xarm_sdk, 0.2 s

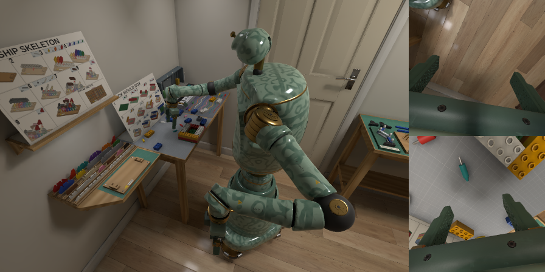R 538 -200 84, 13 9 -99, -61 79 -1, 76. L 216 470 84, 0 0 -100, 0 100 0, 110. Base. Camera 227 824 792, 8 -79 -61, -100 -10 0
right.set_servo_cartesian([538.5, -199.8, 83.8, -179.6, 9.4, -142.1])
right.set_gripper_position(591)
left.set_servo_cartesian([215.6, 469.5, 83.9, -179.8, -0.1, 179.9])
left.set_gripper_position(850)
base.move(0.0, 0.0, 0.0)

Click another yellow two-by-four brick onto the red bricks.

right.set_servo_cartesian([573.5, -192.9, 84.6, -179.4, 13.8, -158.5])
left.set_servo_cartesian([215.5, 469.5, 83.5, -179.7, -0.1, 179.9])
base.move(0.1, -0.1, 0.0)
